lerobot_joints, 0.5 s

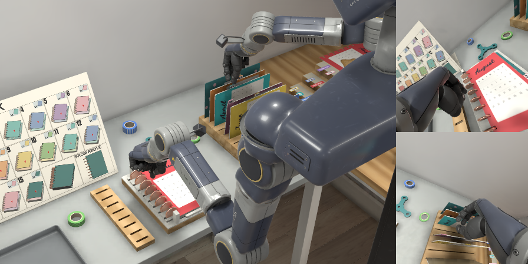R joints 31 80 -94 69 54 -62 64, 653 -177 1017, -4 8 -100, 96 -27 -6, 4, tips 15 37 124, 24 57 126, 6 56 125, -10 40 66, -22 39 59. L joints -1 15 -3 90 -1 -68 3, 537 177 907, 0 0 -100, -100 0 0, 0, tips 21 -44 80, 17 -48 125, 6 -44 75, -10 -40 66, -22 -38 60. Torso joints 693. Base. Camera -526 851 2049, 62 -48 -62, -59 -81 3
{"right_j1.pos": 30.8, "right_j2.pos": 80.2, "right_j3.pos": -93.6, "right_j4.pos": 68.6, "right_j5.pos": 53.9, "right_j6.pos": -62.4, "right_j7.pos": 64.0, "right_grip.pos": 4, "right_thumb_x.pos": 14.7, "right_thumb_y.pos": 37.4, "right_thumb_z.pos": 124.1, "right_index_x.pos": 23.7, "right_index_y.pos": 56.7, "right_index_z.pos": 125.5, "right_middle_x.pos": 6.0, "right_middle_y.pos": 56.3, "right_middle_z.pos": 125.0, "right_ring_x.pos": -10.0, "right_ring_y.pos": 40.1, "right_ring_z.pos": 65.9, "right_little_x.pos": -21.7, "right_little_y.pos": 39.3, "right_little_z.pos": 59.5, "left_j1.pos": -0.6, "left_j2.pos": 14.6, "left_j3.pos": -2.9, "left_j4.pos": 90.5, "left_j5.pos": -1.4, "left_j6.pos": -67.9, "left_j7.pos": 3.5, "left_grip.pos": 0, "left_thumb_x.pos": 20.9, "left_thumb_y.pos": -44.0, "left_thumb_z.pos": 80.2, "left_index_x.pos": 17.5, "left_index_y.pos": -48.3, "left_index_z.pos": 124.7, "left_middle_x.pos": 6.1, "left_middle_y.pos": -43.8, "left_middle_z.pos": 74.5, "left_ring_x.pos": -10.1, "left_ring_y.pos": -40.4, "left_ring_z.pos": 66.3, "left_little_x.pos": -22.2, "left_little_y.pos": -38.5, "left_little_z.pos": 59.9, "t1.pos": 693.0, "forward.pos": 0.0, "left.pos": 0.0, "turn_left.pos": 0.0}

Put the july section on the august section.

{"right_j1.pos": 40.0, "right_j2.pos": 75.8, "right_j3.pos": -99.3, "right_j4.pos": 65.4, "right_j5.pos": 40.3, "right_j6.pos": -34.9, "right_j7.pos": 53.4, "right_grip.pos": 4, "right_thumb_x.pos": 14.8, "right_thumb_y.pos": 37.4, "right_thumb_z.pos": 124.1, "right_index_x.pos": 23.0, "right_index_y.pos": 56.1, "right_index_z.pos": 125.6, "right_middle_x.pos": 6.0, "right_middle_y.pos": 56.4, "right_middle_z.pos": 124.9, "right_ring_x.pos": -10.0, "right_ring_y.pos": 40.2, "right_ring_z.pos": 66.0, "right_little_x.pos": -21.5, "right_little_y.pos": 39.3, "right_little_z.pos": 59.5, "left_j1.pos": -0.5, "left_j2.pos": 14.6, "left_j3.pos": -2.9, "left_j4.pos": 90.6, "left_j5.pos": -1.4, "left_j6.pos": -68.1, "left_j7.pos": 3.5, "left_grip.pos": 0, "left_thumb_x.pos": 20.9, "left_thumb_y.pos": -44.1, "left_thumb_z.pos": 79.9, "left_index_x.pos": 17.4, "left_index_y.pos": -48.3, "left_index_z.pos": 125.0, "left_middle_x.pos": 6.1, "left_middle_y.pos": -43.6, "left_middle_z.pos": 74.8, "left_ring_x.pos": -10.3, "left_ring_y.pos": -40.7, "left_ring_z.pos": 66.4, "left_little_x.pos": -21.8, "left_little_y.pos": -39.3, "left_little_z.pos": 59.7, "t1.pos": 691.7, "forward.pos": 0.1, "left.pos": 0.1, "turn_left.pos": 0.0}
